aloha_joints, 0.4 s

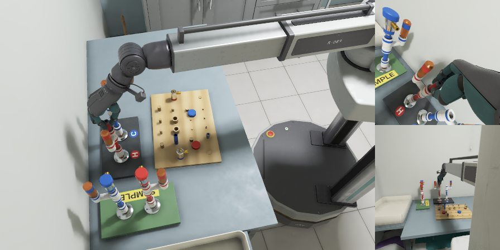R joints -22 93 293 10 -55 -15, 852 370 1051, 3 3 -100, 83 56 4, 4, tips 15 38 121, 23 60 122, 7 55 122, -8 29 64, -17 31 56. Torso joints 702. Base. Camera 535 835 1803, 9 -54 -84, -99 -13 -2
[-0.382, 1.627, 0.293, 0.181, -0.964, -0.264, 0.05, 0.015, 0.038, 0.121, 0.023, 0.060, 0.122, 0.007, 0.055, 0.122, -0.008, 0.029, 0.064, -0.017, 0.031, 0.056, 0.702, 0.000, 0.000, 0.000]

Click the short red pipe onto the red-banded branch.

[-0.382, 1.617, 0.293, 0.180, -0.962, -0.265, 0.00, 0.018, 0.060, 0.112, 0.021, 0.047, 0.119, 0.005, 0.047, 0.119, -0.008, 0.029, 0.063, -0.016, 0.031, 0.057, 0.701, 0.000, 0.000, 0.000]
